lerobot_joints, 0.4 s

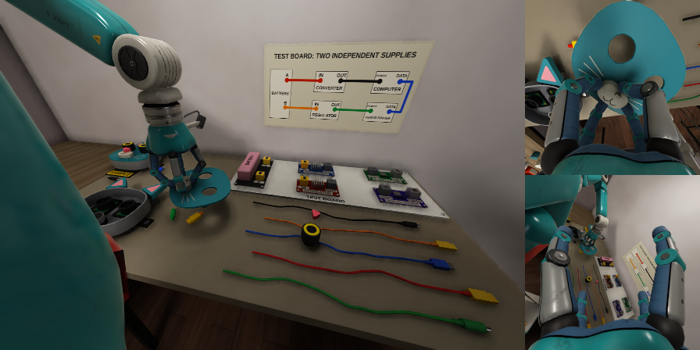R joints 37 57 -3 139 117 -53 82, 288 -111 453, 1 98 -18, 99 -3 -11, 126, tips 0 -73 123, 72 0 123, 0 72 123, -72 0 123. L joints 35 103 -67 139 -107 58 30, 238 414 99, -1 0 -100, 93 -38 -1, 25, tips 0 20 123, 27 0 122, 0 -18 122, -28 0 122. Torso joints 542. Base. Head 46 31. Camera 138 65 309, 60 61 -52, 72 -70 0
{"right_j1.pos": 36.5, "right_j2.pos": 56.6, "right_j3.pos": -3.4, "right_j4.pos": 138.8, "right_j5.pos": 117.3, "right_j6.pos": -52.7, "right_j7.pos": 82.5, "right_grip.pos": 100, "right_thumb_x.pos": 0.0, "right_thumb_y.pos": -72.6, "right_thumb_z.pos": 123.2, "right_index_x.pos": 72.4, "right_index_y.pos": 0.0, "right_index_z.pos": 123.3, "right_middle_x.pos": 0.0, "right_middle_y.pos": 72.4, "right_middle_z.pos": 123.3, "right_ring_x.pos": -72.4, "right_ring_y.pos": 0.0, "right_ring_z.pos": 123.3, "left_j1.pos": 34.6, "left_j2.pos": 103.1, "left_j3.pos": -66.9, "left_j4.pos": 139.3, "left_j5.pos": -106.7, "left_j6.pos": 58.4, "left_j7.pos": 30.2, "left_grip.pos": 20, "left_thumb_x.pos": 0.0, "left_thumb_y.pos": 19.8, "left_thumb_z.pos": 122.5, "left_index_x.pos": 26.7, "left_index_y.pos": 0.0, "left_index_z.pos": 122.0, "left_middle_x.pos": 0.0, "left_middle_y.pos": -18.3, "left_middle_z.pos": 121.9, "left_ring_x.pos": -28.1, "left_ring_y.pos": 0.0, "left_ring_z.pos": 122.2, "t1.pos": 542.2, "forward.pos": 0.0, "left.pos": 0.0, "turn_left.pos": 0.0, "pan.pos": 45.8, "tilt.pos": 31.3}

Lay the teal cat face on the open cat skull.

{"right_j1.pos": 36.6, "right_j2.pos": 56.7, "right_j3.pos": -3.3, "right_j4.pos": 138.8, "right_j5.pos": 117.3, "right_j6.pos": -52.7, "right_j7.pos": 82.6, "right_grip.pos": 100, "right_thumb_x.pos": 0.0, "right_thumb_y.pos": -72.5, "right_thumb_z.pos": 123.2, "right_index_x.pos": 72.3, "right_index_y.pos": 0.0, "right_index_z.pos": 123.3, "right_middle_x.pos": 0.0, "right_middle_y.pos": 72.3, "right_middle_z.pos": 123.3, "right_ring_x.pos": -72.3, "right_ring_y.pos": 0.0, "right_ring_z.pos": 123.3, "left_j1.pos": 27.2, "left_j2.pos": 123.6, "left_j3.pos": -80.6, "left_j4.pos": 141.4, "left_j5.pos": -109.0, "left_j6.pos": 35.8, "left_j7.pos": 49.6, "left_grip.pos": 8, "left_thumb_x.pos": 0.0, "left_thumb_y.pos": -4.0, "left_thumb_z.pos": 108.1, "left_index_x.pos": -4.3, "left_index_y.pos": 1.0, "left_index_z.pos": 105.0, "left_middle_x.pos": 0.0, "left_middle_y.pos": 11.5, "left_middle_z.pos": 102.1, "left_ring_x.pos": 4.9, "left_ring_y.pos": 1.0, "left_ring_z.pos": 105.2, "t1.pos": 541.5, "forward.pos": 0.0, "left.pos": 0.0, "turn_left.pos": 0.0, "pan.pos": 45.9, "tilt.pos": 31.3}
